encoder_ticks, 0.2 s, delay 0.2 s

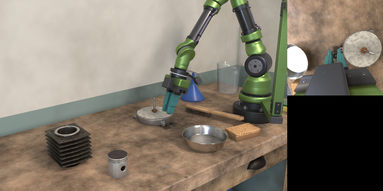R joints 25 18 50 132 -29 21 -4, 336 153 74, 26 23 -94, 66 -76 0, 16. Camera 250 1325 509, 14 -94 -31, -99 -14 -2
2337,2255,2620,3546,1721,2291,2000,16

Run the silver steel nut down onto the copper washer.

2421,2257,2619,3394,1733,2505,1898,0
